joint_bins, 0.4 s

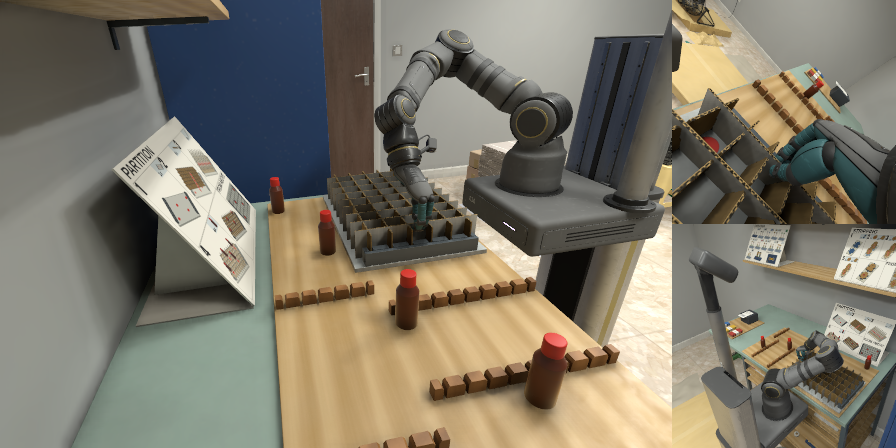R joints 57 57 81 116 -30 46 -58, 398 143 76, -2 -4 -100, -3 100 -4, 0, tips 12 33 105, 16 44 105, 3 44 104. Torso joints 583. Base. Camera 662 751 402, -15 -89 -44, -98 19 -5

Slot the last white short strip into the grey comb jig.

128 128 128 128 128 128 128 0 127 118 132 127 135 131 127 131 130 128 128 128 128
